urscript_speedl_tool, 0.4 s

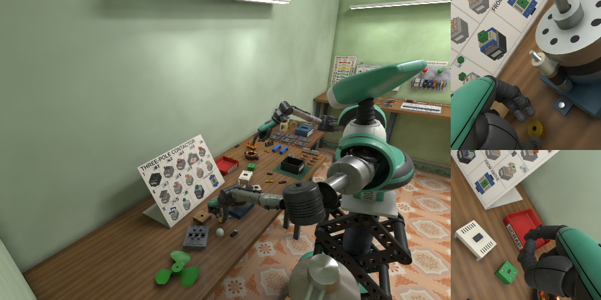R 197 579 1239, 0 100 1, -99 0 12, 0, tips 33 78 94, 29 110 121, 5 40 64, -10 37 58, -22 37 55. L -46 746 837, -3 100 -4, 51 -2 -86, 27, tips 15 -26 124, 24 -67 125, 7 -68 125, -10 -41 63, -22 -40 56. Base. Camera 1578, -2 44 90, 100 4 0

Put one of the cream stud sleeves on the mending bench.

speedl(in_tool([0.000, 0.000, 0.000, 0.00, 0.00, 0.00]), a=5) # right
rq_move(255) # right
set_thumb([0.000, 0.000, 0.000]) # right
set_index([0.000, 0.000, 0.000]) # right
set_middle([0.000, 0.000, 0.000]) # right
set_ring([0.000, 0.000, 0.000]) # right
set_little([0.000, 0.000, 0.000]) # right
speedl(in_tool([0.035, -0.005, -0.206, 0.01, 0.02, -0.42]), a=5) # left
rq_move(184) # left
set_thumb([0.000, 0.000, 0.000]) # left
set_index([0.000, 0.000, 0.000]) # left
set_middle([0.000, 0.000, 0.000]) # left
set_ring([0.000, 0.001, 0.003]) # left
set_little([0.002, 0.001, 0.003]) # left
set_base([0.000, 0.000, 0.000])
